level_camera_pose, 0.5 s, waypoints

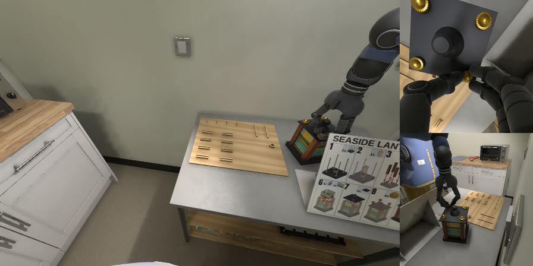R 486 421 460, -1 100 0, 33 0 -94, 10, tips 0 -17 176, 15 14 178, -15 15 177. Base. Camera 611, 0 68 74, 100 1 0
R622605365499600500533500406010t500500500i500500500m500500500 B500500500

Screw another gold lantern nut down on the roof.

R622605365499600500440500420000t500504499i500497499m500499500
